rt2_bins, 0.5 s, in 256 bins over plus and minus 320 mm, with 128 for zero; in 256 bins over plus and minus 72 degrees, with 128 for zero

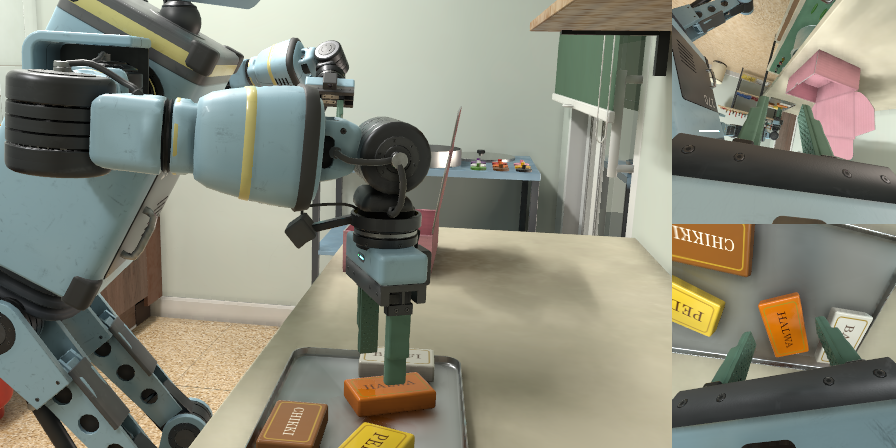R 433 -558 877, 0 1 -100, -28 96 1, 72. L 367 360 1047, -3 -77 -64, 100 0 -4, 36. Base. Camera 381 -1272 1168, 1 98 -21, 100 0 2

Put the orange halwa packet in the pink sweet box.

0 128 127 118 128 128 128 89 128 128 128 128 128 128 171 128 128 128
